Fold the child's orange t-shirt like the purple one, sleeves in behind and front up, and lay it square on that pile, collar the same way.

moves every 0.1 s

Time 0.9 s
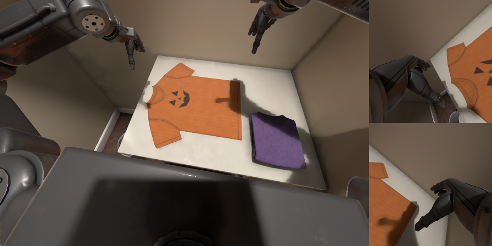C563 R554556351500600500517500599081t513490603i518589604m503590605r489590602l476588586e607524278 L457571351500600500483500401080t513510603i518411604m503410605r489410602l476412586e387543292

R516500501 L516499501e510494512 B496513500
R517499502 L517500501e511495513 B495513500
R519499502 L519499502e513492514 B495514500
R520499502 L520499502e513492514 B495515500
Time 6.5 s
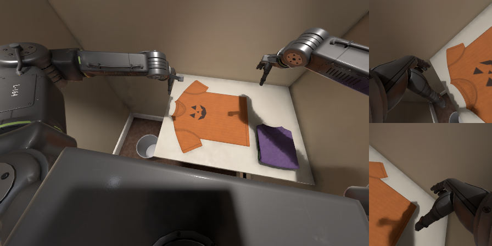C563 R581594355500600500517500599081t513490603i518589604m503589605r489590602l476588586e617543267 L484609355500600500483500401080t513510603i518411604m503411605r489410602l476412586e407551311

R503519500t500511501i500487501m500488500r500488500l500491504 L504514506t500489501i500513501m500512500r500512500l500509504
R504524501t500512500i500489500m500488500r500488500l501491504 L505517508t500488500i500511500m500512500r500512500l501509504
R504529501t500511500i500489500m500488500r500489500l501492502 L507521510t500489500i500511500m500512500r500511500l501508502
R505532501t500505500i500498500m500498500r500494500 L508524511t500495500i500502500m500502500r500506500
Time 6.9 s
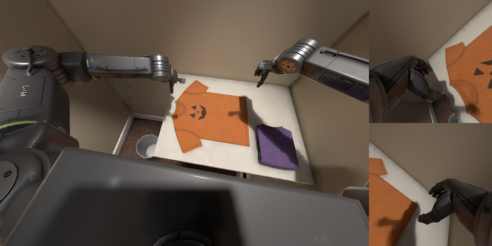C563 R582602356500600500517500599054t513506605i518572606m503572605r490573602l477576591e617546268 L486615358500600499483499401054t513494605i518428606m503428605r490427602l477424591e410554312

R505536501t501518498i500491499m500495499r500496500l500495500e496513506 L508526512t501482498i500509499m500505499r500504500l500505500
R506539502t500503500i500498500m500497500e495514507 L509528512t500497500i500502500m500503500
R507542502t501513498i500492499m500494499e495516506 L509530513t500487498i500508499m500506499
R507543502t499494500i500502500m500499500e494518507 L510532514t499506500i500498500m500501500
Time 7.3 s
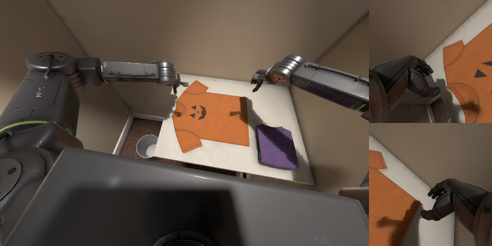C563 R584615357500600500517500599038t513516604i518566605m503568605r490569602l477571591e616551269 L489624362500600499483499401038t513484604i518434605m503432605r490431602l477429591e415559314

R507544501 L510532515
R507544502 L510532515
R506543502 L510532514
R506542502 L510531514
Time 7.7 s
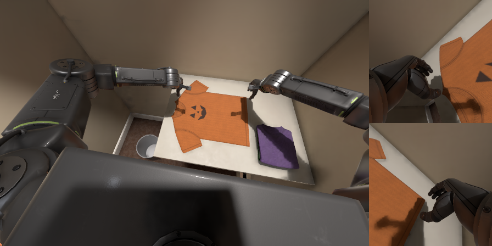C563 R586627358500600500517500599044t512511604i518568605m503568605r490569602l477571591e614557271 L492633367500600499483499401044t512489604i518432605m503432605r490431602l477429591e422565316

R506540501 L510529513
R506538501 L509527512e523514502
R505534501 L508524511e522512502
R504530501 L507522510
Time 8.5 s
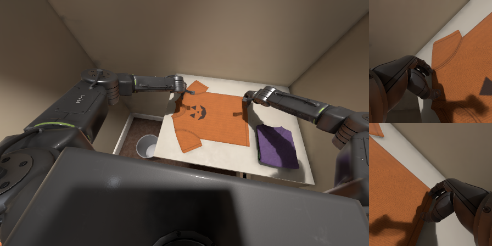C563 R590650359500600500517500599045t512510604i518568605m503568605r490569602l477571591e609568274 L497650374500600499483499401045t512490604i518432605m503432605r490431602l477429591e434573316

hold
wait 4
R499498499
hold
hold
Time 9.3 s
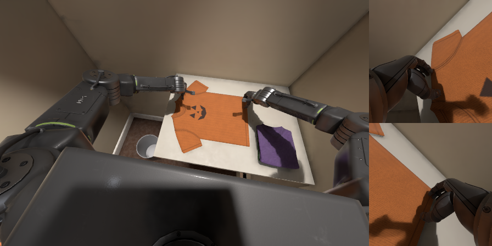C563 R590650359500600500517500599045t512510604i518568605m503568605r490569602l477571591e608568274 L497650375500600500483500401045t512490604i518432605m503432605r490431602l477429591e434573316

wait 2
R500501499 L499501498
R500503498e497500504 L499503498
R500505498 L499505499
R500505499 L499505499
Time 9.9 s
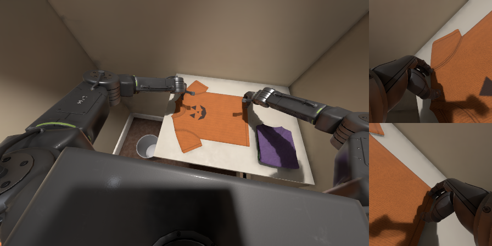C563 R590651359500600500517500599045t512510604i518568605m503568605r490569602l477571591e608568275 L497651375500600500483500401045t512490604i518432605m503432605r490431602l477429591e434574316

R500506499 L499506499
R500506499 L499506499
R500506499 L500506499
R500505499 L500506499
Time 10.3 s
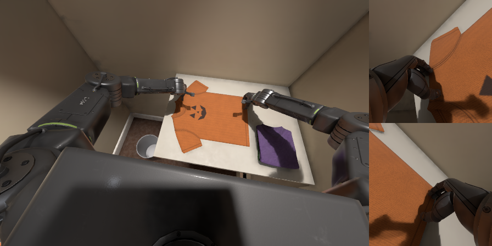C563 R590653359500600500517500599045t512510604i518568605m503568605r490569602l477571591e607569275 L497653375500600500483500401045t512490604i518432605m503432605r490431602l477429591e435575316

R500505499 L500506499
R500505498501499500500 L499506499
R500506498 L500505498
R500506498 L500505498
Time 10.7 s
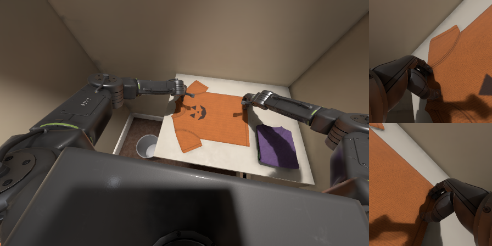C563 R591655359500600501516499599045t512510604i518568605m503568605r490569602l477571591e607571275 L497655375500600500483500401045t512490604i518432605m503432605r490431602l477429591e436576316

R499499499 L499499499
Rt500500501m500500501 Lt501500501m500500501
hold
Rt501500501 Li500501500
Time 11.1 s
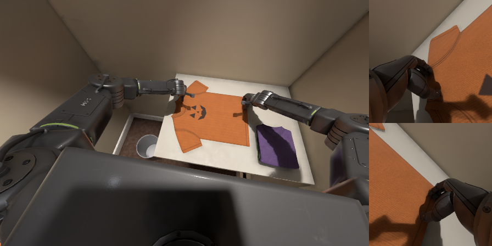C563 R590655359500600501516499599045t512510605i518568605m503567605r490569602l477571591e607571275 L497655375500600500483500401045t512490605i518432605m503432605r490431602l477429591e436576316

Lm500499500
Rm500501500
hold
R499501498m500502500 L500501499
Rt501500499 L500502498
hold
R500502499 L499503499
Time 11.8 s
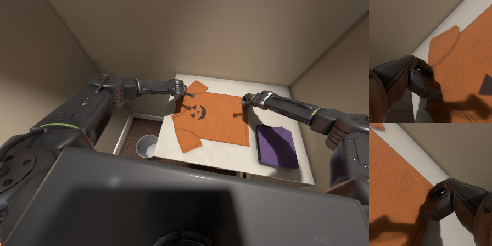C563 R590655359500600501516499599045t513511604i518569605m503569605r490569602l477571591e607571275 L497655375500600500483500401045t512489605i518432605m503432605r490431602l477429591e436576316

hold
L499502499t501500499
Ri500499500 Li500500501
R499502499t500501500i500498500m500499500r500498500l500498500 Lt500499500i500501501m500502500r500502500l500502500
Rt500508500i500496500m500498500r500494500l500494500 L499503499t500492500i500504500r500507500l500506500
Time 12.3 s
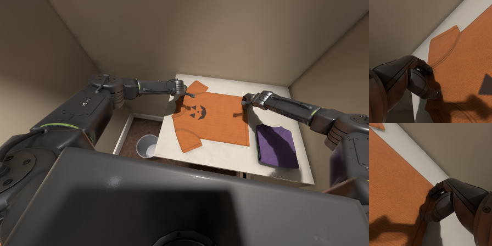C563 R591655359500600501516499599045t513511604i518568605m503568605r490568602l477570591e607571276 L497655375500600500483500401044t513489604i518432606m503432605r490431602l477430591e436576316

Rt501518497i500491499m500496499 Lt501482497i500510498m500505499l500506500
R500503499t502526494i500487498m500493499 Lt502478496i500512498m500506499r500505500l500505500
Rt501518496m500494499r500496500l500496500 Lt501485497m500505499r500504500l500504500
R500501499t500505499m500495500r500495500l500495500 Lt500496499i500503500m500502500r500502500l500502500
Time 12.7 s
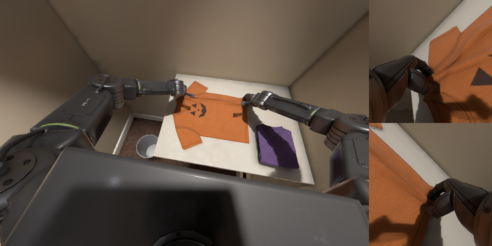C563 R591655359500600501516499599014t514533600i518557604m504561604r490562602l477564591e607571275 L497656375500600500483500401016t514469601i518442604m504439604r490439602l477437591e436577316

Rt499496503i500498501m500497501r500494500l500494500 Lt499509502i500497501m500498501r500498500l500498500
R500502498t499493503i500500501r500495500l500495500 Lt499516503i500493501m500496501r500496500l500496500
R500502499t499494502r500496500l500496500 Lt499515503i500493501r500496500l500496500
Rm500499501r500496500l500497500 Lt499511502i500492501m500497501
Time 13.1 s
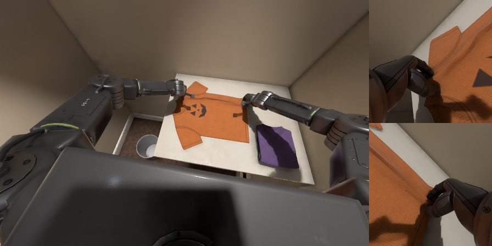C563 R591655359500600501516499599016t513528603i518556604m504558604r490556602l477557591e607571276 L497655375500600500483500401030t513480604i517439605m504437605r490436602l477434591e436577316

Rt500496501i500501501 Lt500509501i500494501m500498501
Rt500496501m500500501 Lt500508501m500498501
Rl500499500 Lt500503500i500499500m500500501r500501500l500501500
Rt500496501i500503500m500501500r500502500l500501500 Lt500493499i500502500m500501500r500505500l500505500
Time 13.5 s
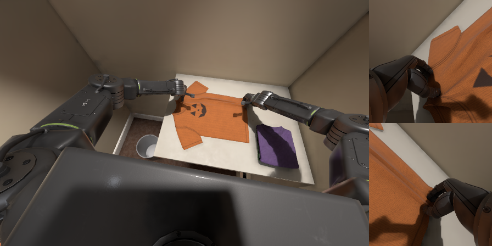C563 R591655360500600501516499599018t513526603i518555605m504558605r490553602l477556591e607571276 L497655375500600500483500401039t513487605i517435605m504435605r490435602l477433591e436576316

Rt500493501i500505500m500503500r500506500l500505501 Lt501484497i500507499m500504499
Rt500491501i500507501m500505501r500509500l500509500 Lt502475494i500512498m500506498
Rt500491501i500506501m500505501r500508500l500508500 Lt502479494i500512498m500506499r500502500l500502500
Rt499491501i500506501m500505501 Lt501492498i500506499r500504500l500504500
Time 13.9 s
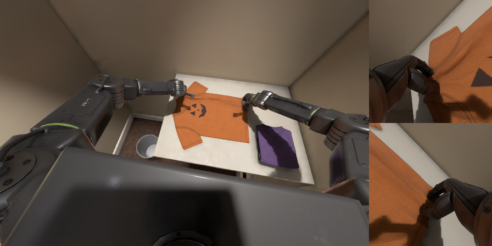C563 R591655360500600501516499599027t513520604i517560605m504561605r490561602l477563592e607571276 L497656375500600500483500401009t514465600i517445604m504441604r490440602l477438591e436577316

R500502498t499492501 L500502499t499503502i500501501m500502501r500505500l500505500
Ri500505501m500503501 Lt499507503i500499501r500505500l500505500
Rt500495501 L500503499t499507503
Lt499505502i500498501r500503500l500503500
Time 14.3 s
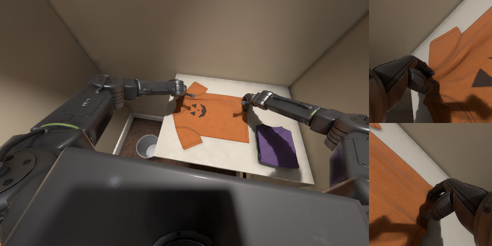C563 R591655359500600501516499599037t512514605i517564606m504563605r490563602l477565592e607571276 L497656375500600500483500401012t513469602i517446604m504443604r490446602l477444591e436577316

Rt501500500i500499499m500500501r500498500l500498500 L499503499t500504502
Rt501509499i500495499m500498500r500494500l500494500 Lt500505501i500497501m500499501r500499500l500499500
Rt501519496i500489498m500495499 Lt500509502i500495501m500497501r500495500l500495500
Rt502528491i500485497m500493498 L499503499t499512502i500493501m500496501r500492500l500492500
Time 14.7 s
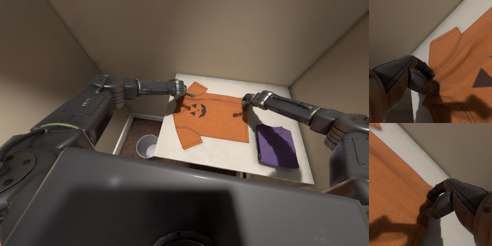C563 R591655359500600501516499599019t513527603i517557604m504560604r490558602l476560592e607571276 L497655375500600500483500401017t513473603i517445604m504443605r490444602l477442592e436577316

Rt502521493i500488497m500493498r500497500l500497500 Lt500511501m500495501r500493500l500493500
Rt501506499i500495499m500496500r500495500l500495500 Lt500511501i501494501
Rt500497502i500498500m500499501 Lt500509501i501495501m500496501
Rt500495503i500499501r500496500l501496500 L498503499t500508501i501495501
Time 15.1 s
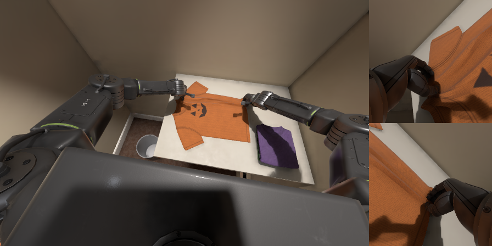C563 R591655359500600501516499599007t514535601i518553604m504555604r490554602l476555592e607571276 L497655375500600500483500401029t513481604i518440605m504440605r490439602l477437591e436577316

R499502499t499495502m500500501r500497500l501497500
Rt499495502i500500501r500497500 L499503499t500506500i500496500
Rm500499501l500498500 Lt500501500i500499500m499500500r500502500l500501500
Rt500496501i500502501m500501501r500501500l499500500 Lt500492499i499504500m500502500r500506500l500506500
Rt500493501i500505501m500503501r500505500l499505500 Lt501479495i499511498m500505498
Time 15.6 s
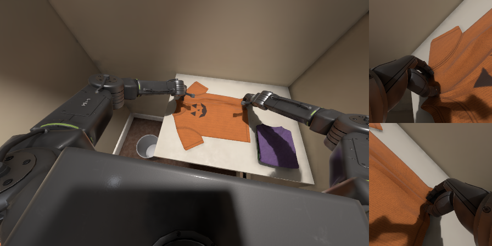C563 R591655359500600501516499599012t513529603i518552605m504554605r490551602l477552592e607571276 L497655375500600500483500401027t513480604i517440605m503440605r490442602l476440592e436577316

Rt500490502i500507501m500505501r500508500l500508500 Lt503468488i499517495m500508497
Rt500491501i500507501m500505501r500508500l500508500 Li500515496m500508498r500503500l501503500
Rt500492501i500507501m500505501l501505500 Lt501493498i500505499m500504500r500504500l500504500
R500502499t500493500i500506500 Lt500501502i500503500m500501501r500504500l500504500
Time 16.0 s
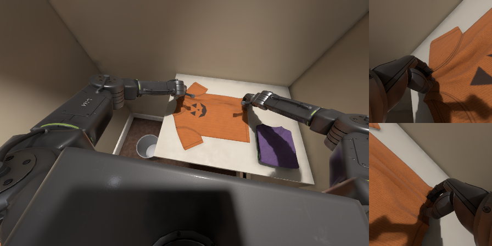C563 R590655359500600501516499599024t513521604i517558605m504558605r489560603l477561592e607571276 L497656375500600500483500401001t514462599i517449604m503446604r490447602l477445592e436577316

Rt500494500i500506500m500504500 L499502500t500505503i500501500r500504500l500503500
L499503500t499506503i500501501m500501501r500503500l500503500
Rt499496501 Lt499506503i500500501
Rt500504500i500499500m500500501r500496500l500497500 Lt499505502i500498501r500502500l500502500
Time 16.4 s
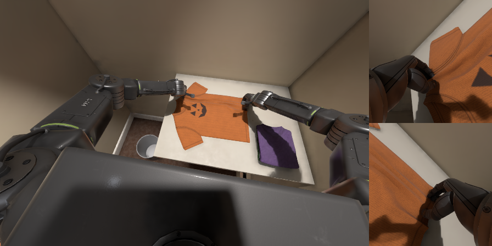C563 R590655359500600501516499599031t513518604i517561605m504561605r489560603l477561592e607571276 L497656375500600500483500401006t513468603i517450604m503448604r490450602l476449592e436577316

R500503499t501517497i500492499m500496500l500496500 Li500498501r500502500l500502500
Rt503528490i500485496m500492498 Lt500503501
R500502499t503527489i500485496m500491497r500497500l500497500 Lt500504501
Rt501511496i500493498m500495499r500496500l500496500
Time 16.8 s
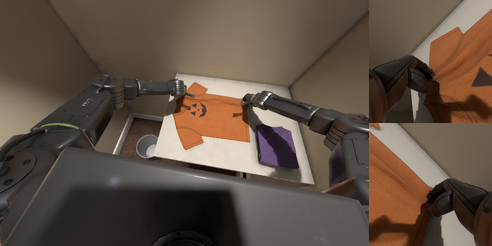C563 R590656359500600501516499599004t514537600i518553603m504554603r490555603l477557592e607571276 L497656375500600500483500401007t513469603i517451604m503448604r490452602l476450592e436577316

R500501499t500502501i500496500m500498501r500496500 L499502498t500505501i500497501m500499501r500499500l500499500
R500502499t500498501i500498500m500499501r500497500l500497500 Lt500507501i501494501m500496501r500494500l500494500
Rt499496502i500498501r500497500l500497500 Lt499509502i501492501m500495501r500492500l500492500
Rt499496502i500499501r500497500l500497500 Lt499508501m500495500r500492500l500492500
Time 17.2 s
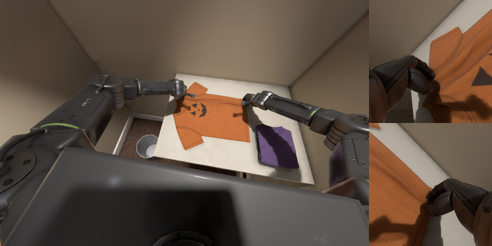C563 R591655359500600501516499599007t513533602i518552604m504553604r489551603l477552592e607571276 L497655375500600500483500401016t513474604i518446605m503445605r490446602l476444592e436577316

Rt499496502i500500501m500500501 Lt500508501i500494501m500495501r500495500
Rt500497501r500498499 Lt500507501i500495501
Rt500497501l500499500 Lt500506501i500495501
Rm500500501r500498500l500499500 Lt500502501i500498501m500500501r500501500l501501500
Rt500497501i500501501r500501500l500501500 Lt500495500i500502500m500501500r500505500l501505500
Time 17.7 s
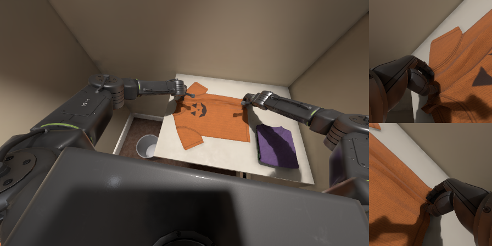C563 R591655360500600501516499599010t513530603i518552605m504552605r489549602l477550592e607571276 L497655375500600500483500401024t513479604i518443605m503442605r490442602l477441592e436577316

Rt499495501i500503501m500502501r500504500l500504500 Lt501486497i500507499m500503499
Rt499493501i500504500m500504500r500507500l500507500 Lt502479493i500510497m500506498r500504500l500504500
R500503499i500504500r500507500l500506500 Lt501487496i500507498m500505499r500503500l500503500
Rt500494501i500505501m500504501r500504500 Lt500498500i500501500m500502500r500503500
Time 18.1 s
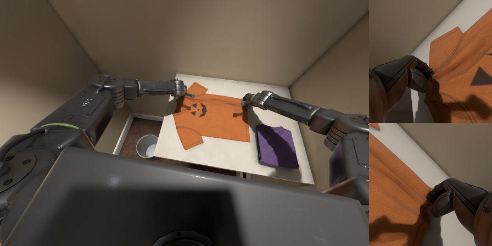C563 R591655359500600501516499599014t513527604i518553605m504554604r489555602l477557592e607571276 L497656375500600500483500401002t514464601i518450603m503447604r490448602l477447592e436577316

R500502499t500493501 Lt499504502i500499501l500502500
Rt500493501i500504501m500503501 L499502499t499505502m500499501r500502500l500502500
Rt500497501i500501501m500500501r500498500l500499500 Lm500500501r500502500l500502500
Rt500506499i500498500m500499500r500494500l500495500 L499503500t500504501i500498501r500500499l500500501
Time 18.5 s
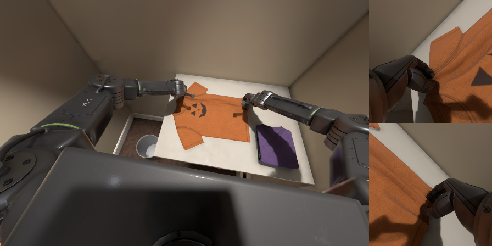C563 R591655360500600501516499599020t513523604i518555605m504556605r489556602l477558592e607571276 L497656375500600500483500401006t513467603i518450604m503448604r490451602l477449592e436577316

Rt501516496i500492498m500496499 Lt500506502i500497501m500499501r500497500l500497500
Rt503525491i500488496m500494498l500496500 L499503499t500507502i500496501m500498501r500495500l500495500
Ri500489496m500494498r500498500l500497500 Lt500506502i500497501m500499501r500497500l500497500
Rt502517492i499489496m500495498r500498500 Ll500499500
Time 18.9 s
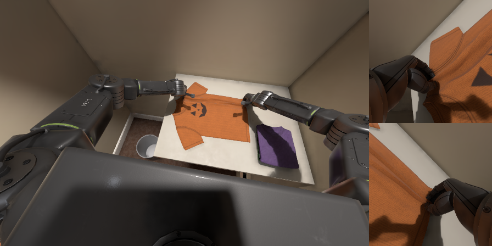C563 R591655360500600501516499599004t513534602i518551604m504552604r489551602l477552592e607571276 L497655375500600500483500401008t513470603i518449604m503448605r490447602l477446592e436577316

R499502499t502518492m500495499r500498500l500498500 Lt500503501i500498501m500500501r500502500l500502500
Rt503523488i499485495m500494498r500498500l500498500 Lt500499500i500499500r500505500l500505500
Rt503522488m500494498r500498500 L499503499t501488496i500505499m500503499
R500503499t503519490i499486495r500498500l500498500 Lt502479491i500510497m500506498l500503500
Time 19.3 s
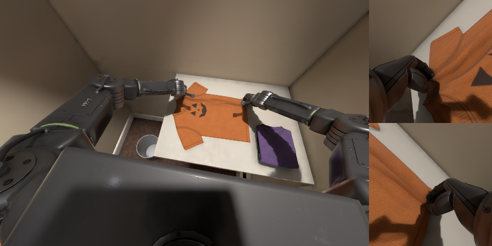C563 R591655360500600501516499599003t513535602i518551605m503550604r489548602l476550592e607571276 L497655375500600500483500401008t513469604i518449604m503448605r490450602l477448592e436577316

Rt503518491i499487495m500494498r500498500 Lt503477489i499512496m500506497
Rt503520490i499486495 Lt504474485i499514494m500508497r500501500l500502500
R500502498t504522489i500484494m501493498l501499500 Lt504473484i499516493r500502500
Rt505528483i500481492m501491497r500499500 Lt505472482m501509496
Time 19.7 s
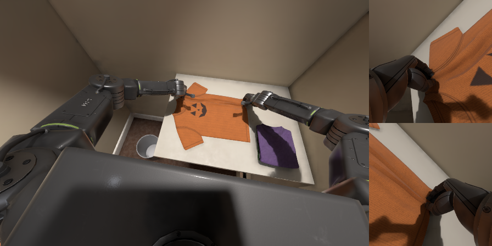C563 R591655360500600501516499599002t513535602i517550605m503550604r489546602l476548592e607571276 L498656375500600500483500401000t513463602i517451604m503450604r490452602l477451592e436577316

R500503499t505529482i499480491m501491496l500499500 L498503500t505472482i500518492m501510496r500502500l500502500
Rt505529482i500479491m500491496r500499500l500499500 Lt505471482
Rr500499500
Rt505530482m500490496l500499500 Li503519492r500501500
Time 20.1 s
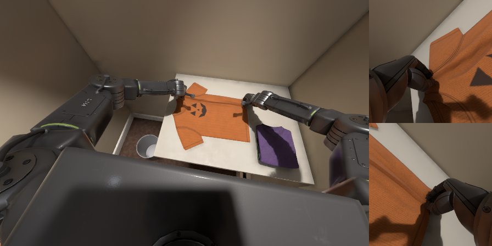C563 R591655360500600501516499599001t513536602i518550605m503549604r489545602l477547592e607571276 L497656375500600500483500401000t511463602i513451604m503451604r490455602l476453592e436577316

R499502499i498479491r500498500l500499500
Rt505530481 Lm501510496r500501500l500501500
Rt505531481i498478490l500499500 Lt505471481i500520491
R500503499l500499500 L500503499
